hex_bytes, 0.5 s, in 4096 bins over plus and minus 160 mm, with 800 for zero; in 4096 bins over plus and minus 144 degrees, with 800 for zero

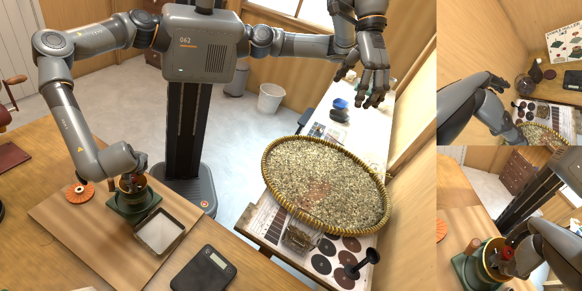R -172 668 544, 0 100 0, 11 1 99, 34, tips 17 21 123, 26 72 125, 6 72 124, -13 40 66. L 382 276 577, 0 100 0, -19 0 98, 96, tips 17 13 122, 29 -106 123, 6 -107 125, -18 -107 121. Base. Camera 1557, 11 66 74, 99 -16 0

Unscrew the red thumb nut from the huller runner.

7FC8167FC7FE804B96A8D7FF81A8008037EA8018007E8800800800800800800800800800800000800800800800800800800800800800800800800800800
